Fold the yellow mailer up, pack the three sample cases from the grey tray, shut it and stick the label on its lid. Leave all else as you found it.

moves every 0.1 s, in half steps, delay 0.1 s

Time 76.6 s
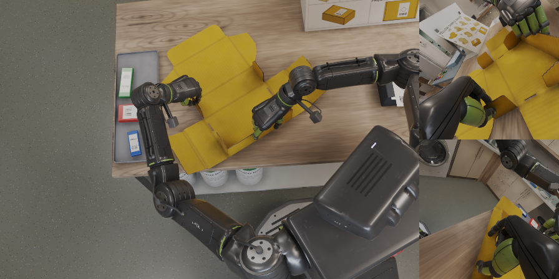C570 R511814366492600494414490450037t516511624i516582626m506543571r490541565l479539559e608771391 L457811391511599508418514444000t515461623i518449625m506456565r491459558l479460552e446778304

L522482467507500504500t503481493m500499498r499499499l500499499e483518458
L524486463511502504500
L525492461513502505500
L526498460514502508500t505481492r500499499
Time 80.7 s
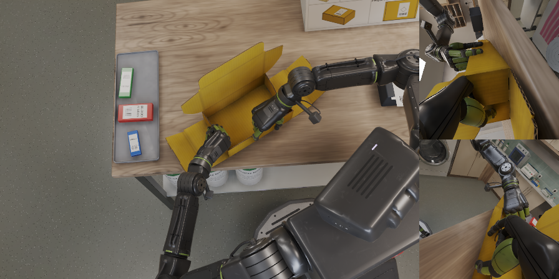C570 R511815366494600494413492451038t518510625i517582626m506544570r490541565l479539559e607771391 L470816369475547585408516465000t514463624i517449625m506456563r490457556l478458551e446794248

L500522504i501507498m500500501
L500520504r500500501l500500501
Lt502493498
L499522506
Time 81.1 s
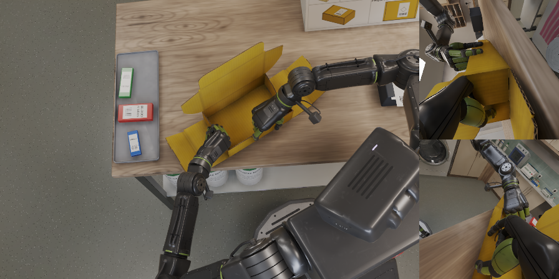C570 R511815366494600494413492451038t518510625i517582626m506544570r490541565l479539559e607771391 L470816369476547585408516465000t514463624i517449625m506456564r490457557l478458552e446794248

hold
hold
R506524501499498490500
R506512501497498489500
R504502500496498491500
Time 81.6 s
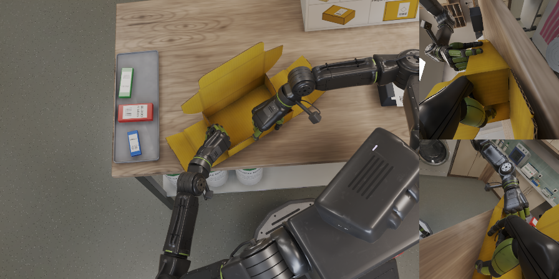C570 R511815366496600494413493451038t518511625i517583626m506544570r490541565l479539559e606770391 L470816369476547585408516465000t514463624i517449625m506456564r490457557l478458552e446794248

R503492499495498492500
R504482498498498496500 L501520505
R503476495502500501500
R505470491507500504500t499499500i500501500m500500501r500499501l500500501
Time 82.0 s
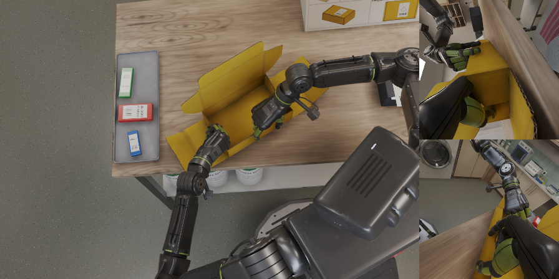C570 R512812365499600492414495450038t515510624i515583626m506543573r490541565l479539559e606769392 L470816369475547585408516465000t513463624i517449625m506456564r490457557l478458552e446794248

R509464489512500507500 L501520503
R513458489517500510500t500499500m500500501r500500501
R523454497521500512500i500501500
R549470520514500508500
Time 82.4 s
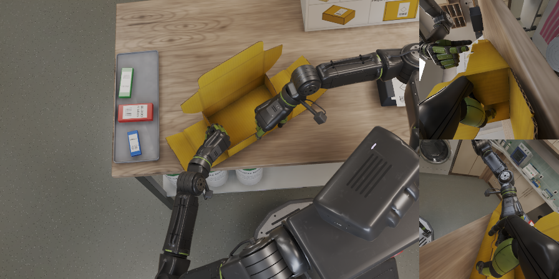C570 R515804363493600502414495450039t515510624i515584626m506543574r490540566l479539560e611764393 L470816369476547585408516465000t514463624i517449625m506456564r490457557l478458552e446794248

R575486542e588476489
R586496551
R585496553
R580498554
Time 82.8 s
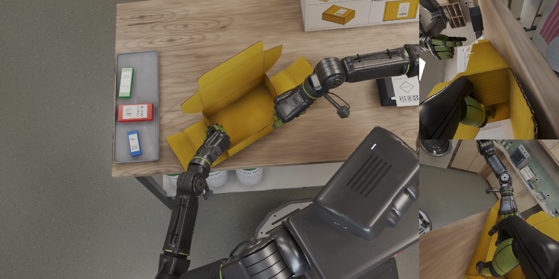C570 R531800372490599507414495450040t515509624i515584626m506543574r490540566l479539560e631760389 L470816369475547585408516465000t513463624i517449625m506456564r490457557l478458552e446794248

R577500562497500498500
R570502570494500494500
R564504577494498494500
R560504580494498494500
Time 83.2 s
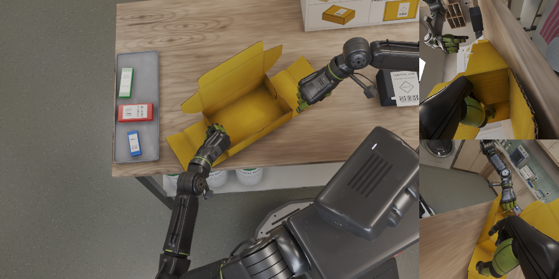C570 R547800386492600504414495449040t515509624i515584626m506543574r490540566l479539560e643758383 L470816369475547585408516465000t513463624i517449625m506456564r490457557l478458552e446794248

R558504579494500494500
R558504579495502492500
R556508578495500492500e502488501
R546520576496500495500e491496507
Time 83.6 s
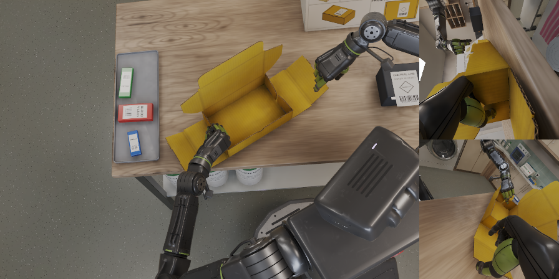C570 R561801403495600500414496450040t515509624i515584626m506543574r490540566l479539560e646756382 L470816369475547585408516465000t513463624i517449625m506456564r490457557l478458552e446794248

R527534572498500496500
R505554566
R492564560
R490544536
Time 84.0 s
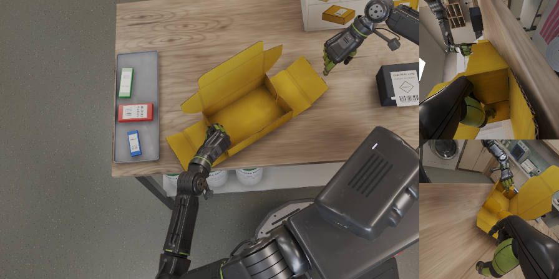C570 R566810418497600498414496450040t515509624i515584626m506543574r490540566l479539560e639761385 L470816369475547585408516465000t513463624i517449625m506456564r490457557l478458552e446794248

R495516513
hold
hold
hold
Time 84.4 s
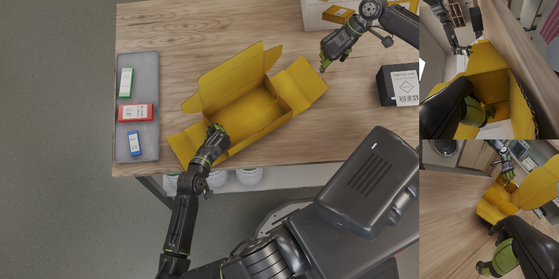C570 R566814421497600498414497450040t515509624i515584626m506543574r490540566l479539560e637761385 L470816369475547585408516465000t513463624i517449625m506456564r490457557l478458552e446794248

hold
hold
L500518504
L499518506
hold
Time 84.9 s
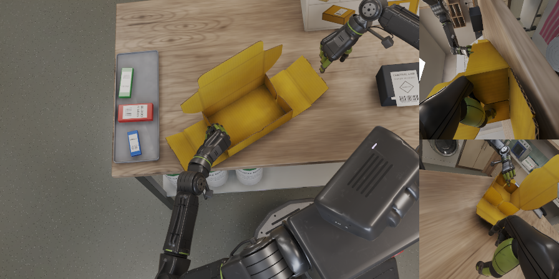C570 R566814421497600498414497450040t515509624i515584626m506543574r490540566l479539560e637761385 L470816369475547585408515465000t514463624i517449625m506456564r490457557l478458552e446794248

L497520505
R497500501
hold
hold
R480504491499500502500
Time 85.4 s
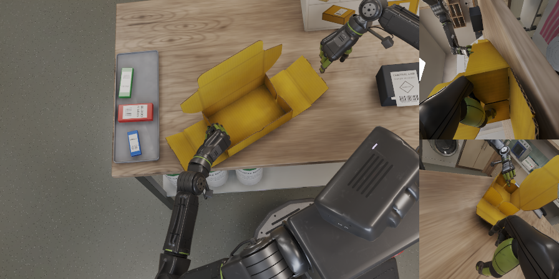C570 R566814421497600498414497450040t515509624i515584626m506543574r490540566l479539560e637761385 L470816370475547585408516465000t513463624i517449625m506456564r490457557l478458552e446794248

R465504481496500507500
R459496478492500514500
R463484480487500522500
R467476481484500528500
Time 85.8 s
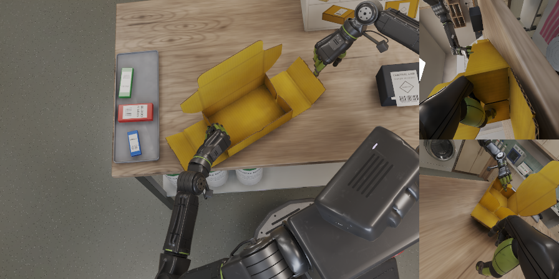C570 R558812416487599493415485450038t515509624i515581626m506543574r490540566l479539560e636764385 L470816370476547585408516465000t513463624i517449625m506456564r490457557l478458552e446794248

R471472483483500529500i500505500
R468470483484500528500
R463470480485500526500i500504500e496510500
R459472478485500521500i500503499e497508498
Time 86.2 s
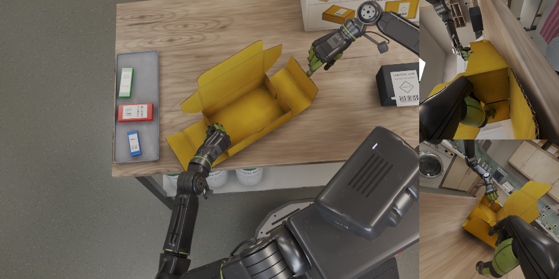C570 R551806412467592481420462453040t515509624i515584626m506543574r490540566l479539560e636767384 L470816370475547585408516465000t513463624i517449625m506456564r490457557l478458552e446794248

R460476477487500518500e494512499
R459480476490500517500e491514499
R457484475490500517500e491514499
R455488473492500514500
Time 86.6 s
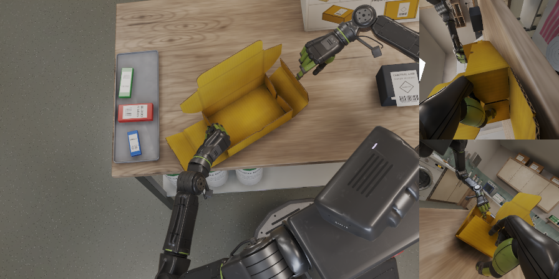C570 R542801406454585473427447457040t515509624i515585625m506543574r490540566l479539560e635769384 L470816370475547585408516465000t513463624i517449625m506456564r490457557l478458552e446794248

R455492473494500510500
R454494475495500509500i500502501
R458498477496500507500
R460500477497500505500
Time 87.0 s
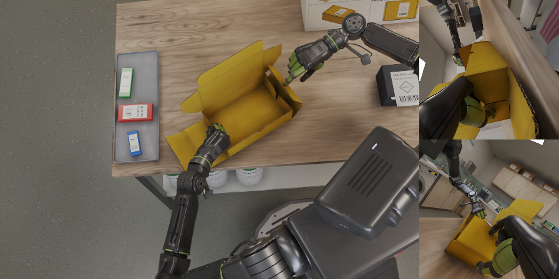C570 R532799400449580470431441459041t515509624i515586626m506543574r490540566l479539560e631773385 L470816370475547585408516465000t513463624i517449625m506456564r490457557l478458552e446794248

R460502477498502503500i499500500
R462510478
R466518480499500502500
R468528483i500499500e481512500
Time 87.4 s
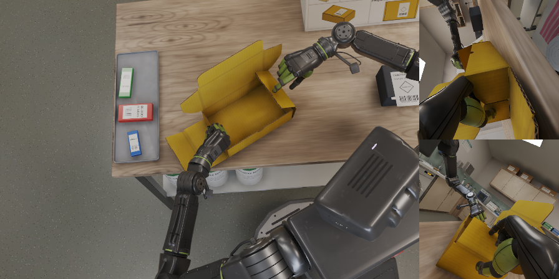C570 R524801395447579469432439460041t515509624i514587625m506543574r490540566l479539560e627776385 L470816370475547585408516465000t513463624i517449625m506456564r490457557l478458552e446794248

R473530486i501498500
R483520493i501498500
Ri501499500
hold
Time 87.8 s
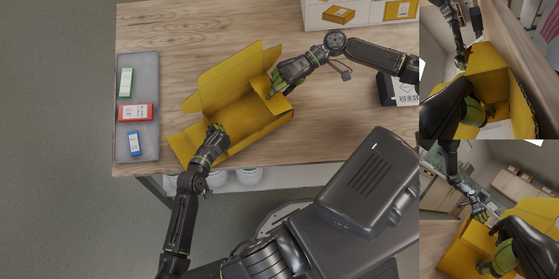C570 R521805393447579469432438460040t515509624i515585625m506543574r490540566l479539560e625778385 L470816370475547585408516465000t513463624i517449625m506456564r490457557l478458552e446794248

hold
R489502496t500504500i500495500
R482502492
R483504493502500497500t500499500i500495500
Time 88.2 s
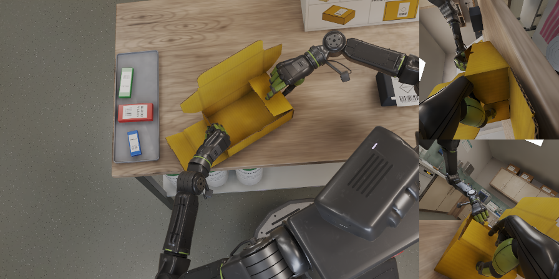C570 R520805392447579469432439460040t515507624i515581625m506543574r490540566l479539560e624778385 L470816370475547585408515465000t513463624i517449625m506456564r490457557l478458552e446794248

R489506496504500493500i500495500
R490508497505500491500t500501500i500495500
R494510499505500491500t500501500i500495500
R496510500505498491500i500495500
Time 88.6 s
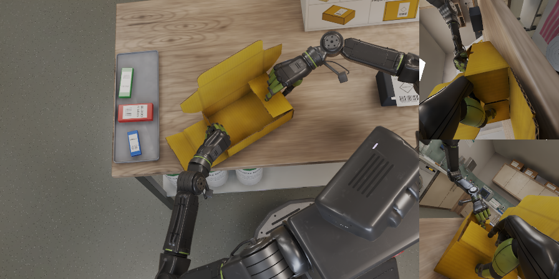C570 R519806392451583472428444458041t515505624i515578625m506543574r490540566l479539560e624776386 L470816370475547585408516465000t513463624i517449625m506456564r490457557l478458552e446794248

R496508502505498491500i500495500
R499508502502500492500i500494500
R501508503505500491500i500494500
R502508504505500491500i500497500
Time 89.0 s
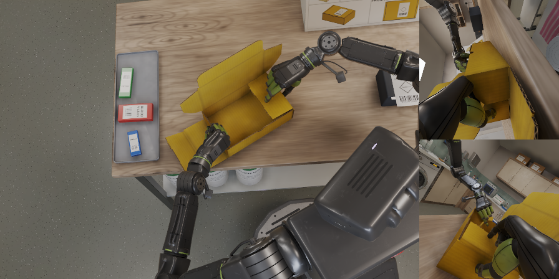C570 R519807392457587475425450456039t515505624i515576626m506543574r490540566l479539560e623774387 L470816370475547585408516465000t513463624i517449625m506456564r490457557l478458552e446794248

R501506505505500491500t500510500i501492498m500500499r500500499l500500499
R501506503505500491500m500500498r500500498l500500498
R501506503505500491500t500509500i501491499
R501504503505500491500m500500498r500500498
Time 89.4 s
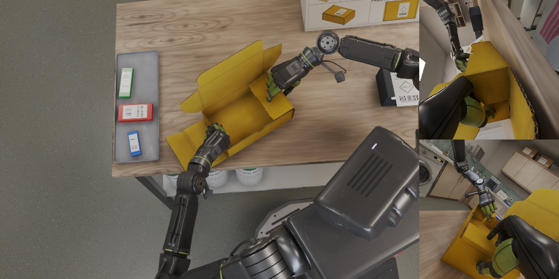C570 R520809392462590478422457454031t515511624i515572625m506543572r490540564l479539558e622772388 L470816370475547585408516465000t513463624i517449625m506456564r490457557l478458552e446794248

R501504503505500491500t501506500i501493499l500501499
R501504503505500491500t501507500i501492499
R501504503505500491500t500508500
R501504503502500492500
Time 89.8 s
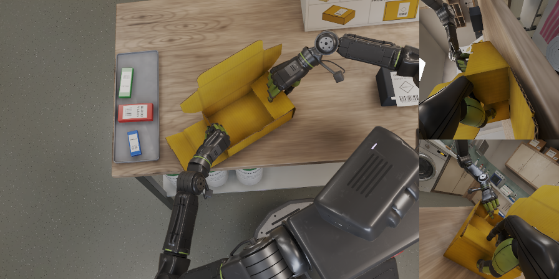C570 R520810393468593482420464453027t515514624i516568625m506543571r490540563l478540557e622770389 L470816370476547585408516465000t513463624i517449625m506456564r490457557l478458552e446794248

R501504503504500493500t500508499i500493499e496484507
R501504503505500491500i500493499
R502504504505500491500
R501504503505500491500t501507500i501493499
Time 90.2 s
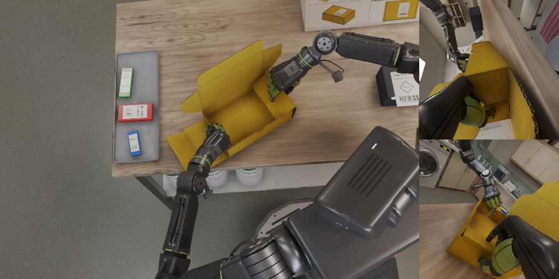C570 R521810393474595485418470452022t515517624i515566625m506543571r490540563l478540557e621767390 L470816370476547585408516465000t513463624i517449625m506456564r490457557l478458552e446794248

R499502502505500491500i501492498
R499504502505500491500
R499504502505500491500t500505499
hold
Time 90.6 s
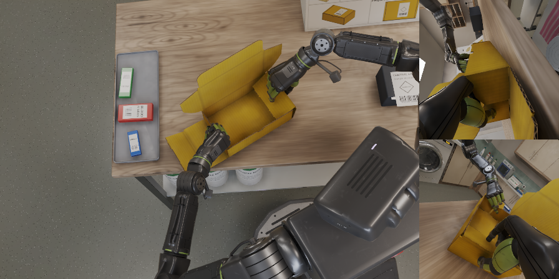C570 R521810393480597489416477451021t515518625i515566625m506543571r490540563l478540557e619765391 L470816370475547585408516465000t513463624i517449625m506456564r490457557l478458552e446794248

hold
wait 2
R504508505
R507510504
R507510504
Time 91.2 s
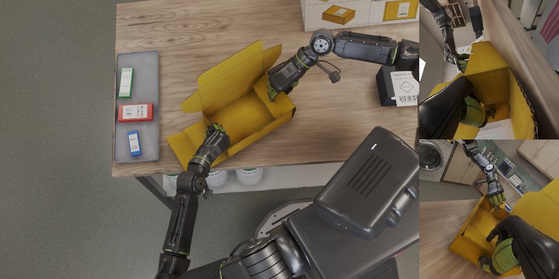C570 R521811393480597489416477451021t515519624i515567625m506543571r490540563l478540557e620765391 L470816370475547585408516465000t513463624i517449625m506456564r490457557l478458552e446794248

R504510505499500497500
R504510505
Rt501503500
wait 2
R499508502t500502499i500495499
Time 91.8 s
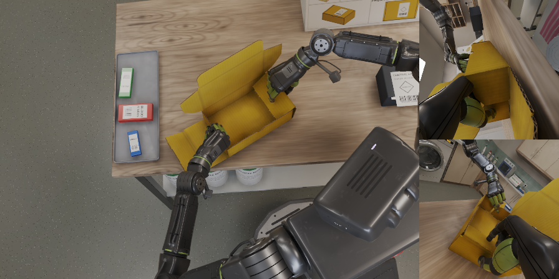C570 R521811393480597489416477451021t515520624i515568625m506543571r490540563l478540557e620765391 L470816370475547585408516465000t513463624i517449625m506456564r490457557l478458552e446794248

R494506499502500497500t500500499i500499500
R490504497t500498500i500503500
R489502496502500497500
hold
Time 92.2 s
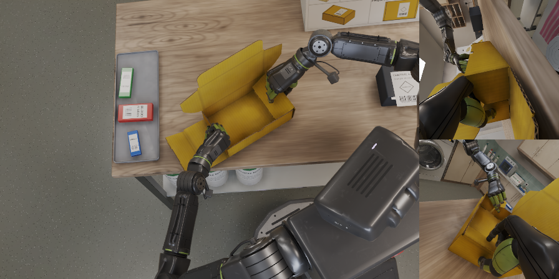C570 R520811393482598490416479450024t515517624i515569625m506543571r490540563l478540557e618765391 L470816370476547585408516465000t513463624i517449625m506456564r490457557l478458552e446794248

R496500500
hold
hold
R501502503t501508499i501495499m500500503r500500503l501499502
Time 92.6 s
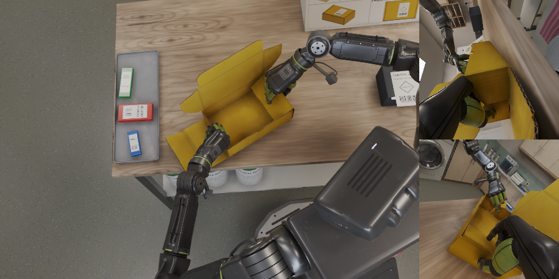C570 R520811392482598490416480450025t515516624i515570625m506543571r490540563l478540557e618765392 L470816370475547585408516465000t513463624i517449625m506456564r490457557l478458552e446794248

R502504504497500501500t501509499i501494499m500500502r500500501l501499501
R504504505t500508499m500501500
R502502504499500502500i500494499r500500499l500500499
R502504504t500506500i500494499m500500499r500500499
